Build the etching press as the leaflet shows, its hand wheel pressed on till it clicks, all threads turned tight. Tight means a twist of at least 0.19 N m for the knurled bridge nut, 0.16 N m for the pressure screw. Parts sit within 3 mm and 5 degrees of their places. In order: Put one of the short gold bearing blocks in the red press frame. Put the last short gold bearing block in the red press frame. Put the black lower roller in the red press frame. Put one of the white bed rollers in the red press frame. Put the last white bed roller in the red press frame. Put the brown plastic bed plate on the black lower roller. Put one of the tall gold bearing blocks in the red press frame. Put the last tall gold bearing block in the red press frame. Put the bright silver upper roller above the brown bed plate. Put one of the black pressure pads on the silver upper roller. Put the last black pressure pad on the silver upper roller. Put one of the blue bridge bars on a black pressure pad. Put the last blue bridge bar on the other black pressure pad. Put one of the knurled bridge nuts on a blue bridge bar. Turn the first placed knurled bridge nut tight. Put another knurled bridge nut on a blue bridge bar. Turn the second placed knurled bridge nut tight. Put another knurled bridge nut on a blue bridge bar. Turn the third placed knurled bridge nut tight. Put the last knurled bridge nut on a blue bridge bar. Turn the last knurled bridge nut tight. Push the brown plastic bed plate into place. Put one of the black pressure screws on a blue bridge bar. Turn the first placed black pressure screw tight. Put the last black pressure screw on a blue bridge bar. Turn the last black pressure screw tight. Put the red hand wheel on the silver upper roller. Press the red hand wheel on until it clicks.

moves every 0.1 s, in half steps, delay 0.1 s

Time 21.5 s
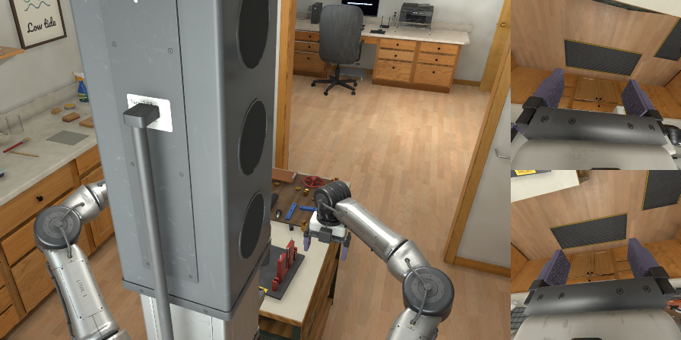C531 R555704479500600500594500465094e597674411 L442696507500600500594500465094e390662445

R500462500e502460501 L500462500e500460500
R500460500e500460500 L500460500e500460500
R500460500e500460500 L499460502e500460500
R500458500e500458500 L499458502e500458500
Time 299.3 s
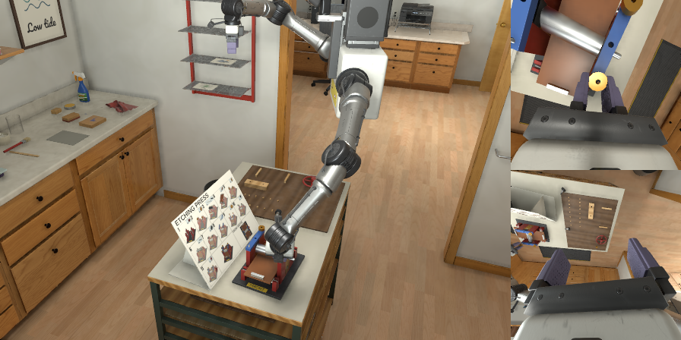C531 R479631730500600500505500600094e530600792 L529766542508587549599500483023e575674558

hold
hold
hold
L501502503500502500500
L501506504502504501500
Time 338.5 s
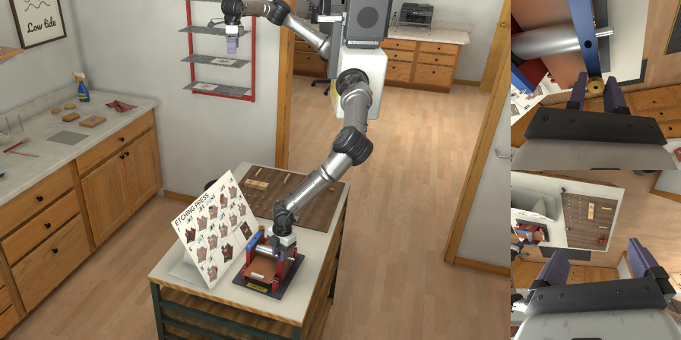C531 R479631730500600500505500600094e530600792 L530767544500600500571500430034e582659553

hold
hold
L501482503
L505464510500496500510
L519460541500484500500
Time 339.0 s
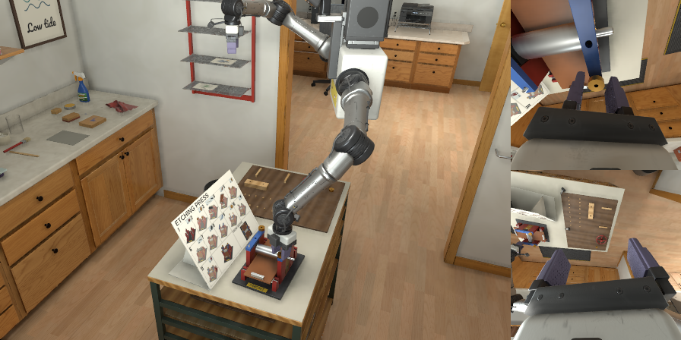C531 R479631731500600500505500600094e530600792 L530765544500600500571500430036e583659553

L534470576500474500500
L544484596500466500500
L545492599500464500500
L547498602502464501500
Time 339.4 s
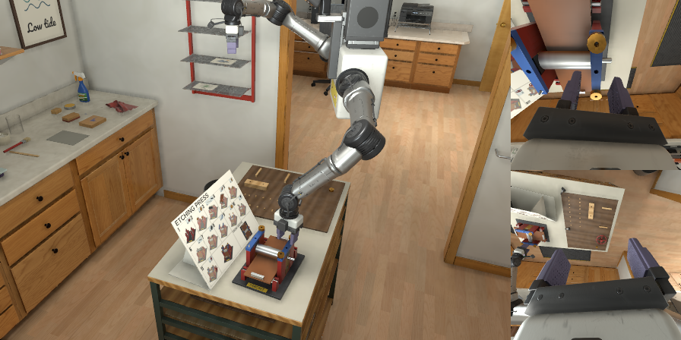C531 R479631730500600500505500600094e530600792 L537759560500600499584499445046e590653551

L547500602502462501500
L548502602503462499500
L547504602503462499500
L547506602501462498500
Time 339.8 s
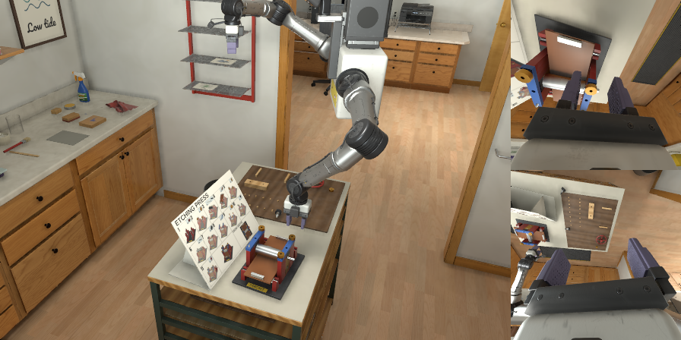C531 R478631730500600500505500600094e530600792 L547759582500600500595500469046e592652551

L546508603500462500500
L547508602500462500500
L547510600503464499500
L545512599503464499500e456550516
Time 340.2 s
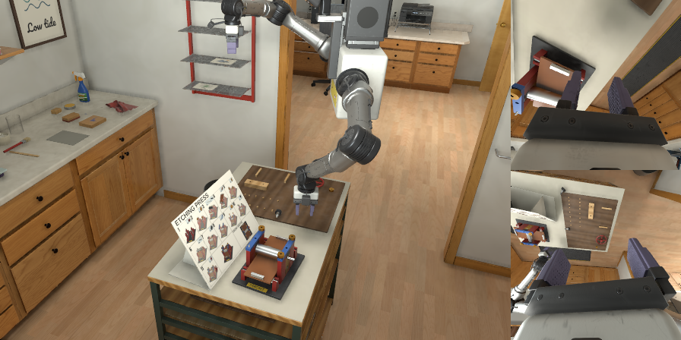C531 R479631730500600500505500600094e530600792 L557761603500600499600500496046e587658552

L545514601500462500500
L545516601500462500500
L549520600501462498500
L545520599501464498500
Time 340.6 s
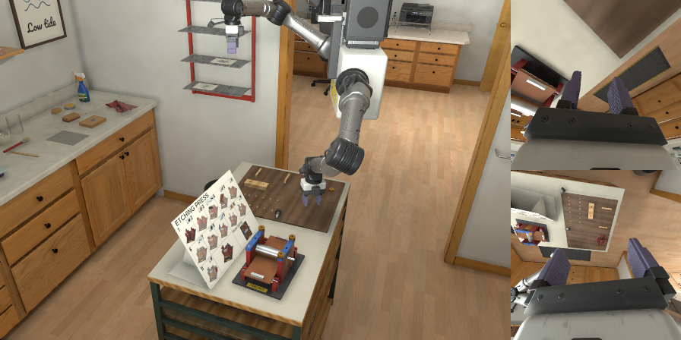C531 R479631730500600500505500600094e530600792 L566764625500600500597500523046e578671556

L543520600500464500500
L545522599500464500500
L545524599500464500500e481602570
L546528597500464500500e489600577
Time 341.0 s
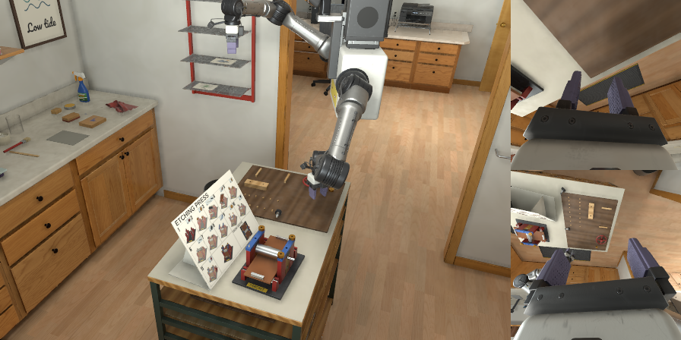C531 R479631730500600500505500600094e530600792 L576769646500600499588500548046e571692568

L544530596500464500500e503598582
L546530597501464498500e517594584
L544530596503464499500e524588587
L544532596502466501500e532582590
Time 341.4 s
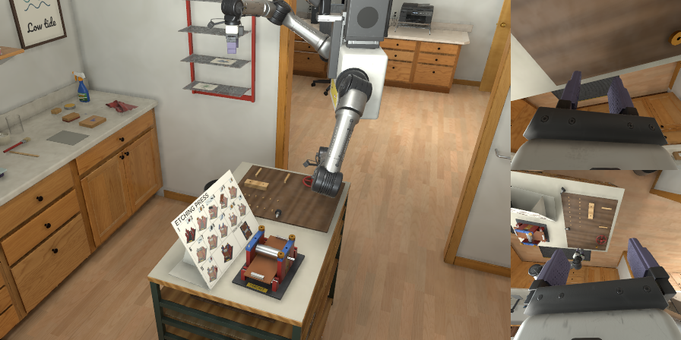C531 R478631730500600500505500600094e530600792 L585775667501600500572500569046e571713585

L544534596500466500500e539574593
L544534596500466500500e545564593
L542536596500466500500e550554592
L542540591500468500500e551546588
